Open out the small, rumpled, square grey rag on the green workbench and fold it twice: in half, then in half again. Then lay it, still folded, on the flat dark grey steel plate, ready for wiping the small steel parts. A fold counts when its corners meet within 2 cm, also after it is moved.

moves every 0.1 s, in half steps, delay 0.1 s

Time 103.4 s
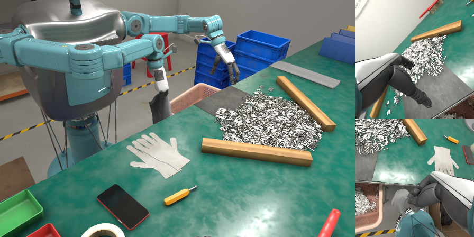C535 R494637496505587549522547414000t514538625i522548625m505549625e438580440 L558624516500600500430500572096t515512623i521394624m504394625e512593598

hold
hold
hold
hold
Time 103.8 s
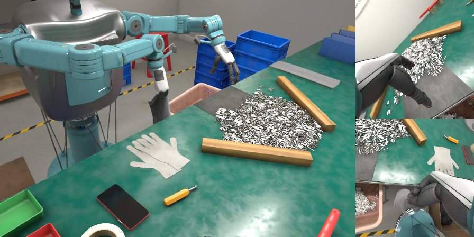C535 R494637496505587549522547414000t514538625i522548625m505549625e438580440 L558624516500600500430500572096t515512623i521394624m504394625e512593598

hold
hold
hold
hold
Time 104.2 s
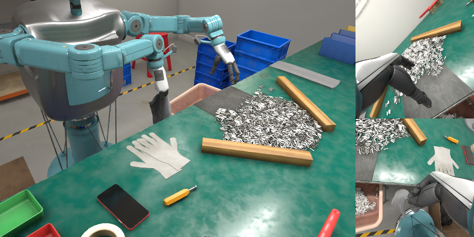C535 R494637496505587549522547414000t514538625i522548625m505549625e438580440 L558624516500600500430500572096t515512623i521394624m504394625e512593598

hold
hold
hold
hold
